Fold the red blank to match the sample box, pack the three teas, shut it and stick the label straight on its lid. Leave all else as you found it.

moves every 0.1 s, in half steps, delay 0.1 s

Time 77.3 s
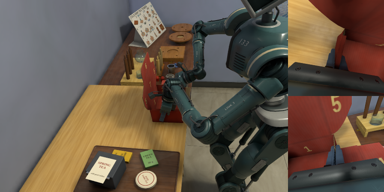C535 R509704561411544514516500599002e570646620 L501713504468595505518501598009e540668429

hold
hold
L491500504506502514510
L491500504506502514506
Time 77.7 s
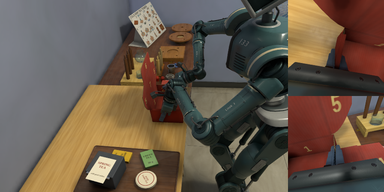C535 R509704561412545514516500599002e570646620 L500713504464593506518501598008e541668428

hold
hold
L496502498500500504500
L494500499501500512500
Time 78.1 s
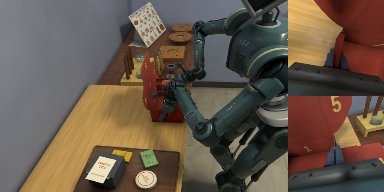C535 R509704561412545514516500599002e570646620 L500713505459591509519500598014e541669427

L492500498502500517500
L492500498503498513500
hold
L496502498499500502500
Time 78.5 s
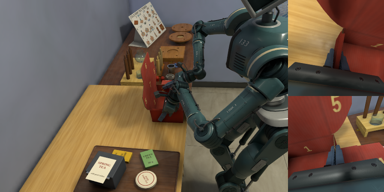C535 R509704561412545514516500599002e570646620 L499712505452587510519500598015e542669426

L496502498499500502495
hold
hold
L498502499500500500497
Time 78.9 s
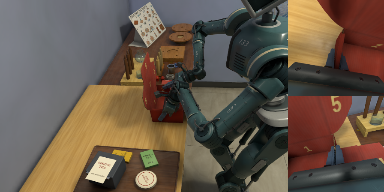C535 R509704561412545514516500599002e570646620 L499712505451587510519500598010e542669426

L496504498501500503500
L493504501503500513500e500500491
L491504500506500523500
L490512502507502522500
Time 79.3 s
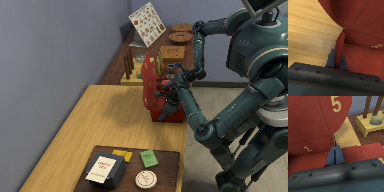C535 R509704561412545514516500599002e570647620 L499712505448585509518501598009e542669425

L493520501505502516500
L493530501
L493536501
L494538499
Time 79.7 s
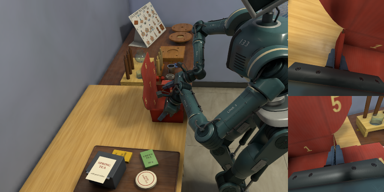C535 R509704561412545514516500599002e570646620 L498712505445583510518500598009e543670425

hold
hold
hold
L494542499
